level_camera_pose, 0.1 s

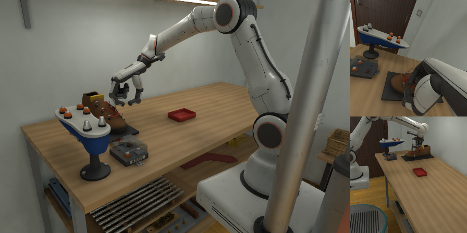R -189 342 937, 1 98 -21, -92 -8 -39, 2, tips 24 50 154, 26 84 157, 9 63 104, -14 57 93, -30 56 82. Base. Camera 445, 2 37 93, 100 -4 0
R453586484501598479408492461002t500500500i500500500m500500500r500500500l500500500 B500500500

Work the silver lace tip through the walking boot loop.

R454585487500595470402493480002m500499502l500500502
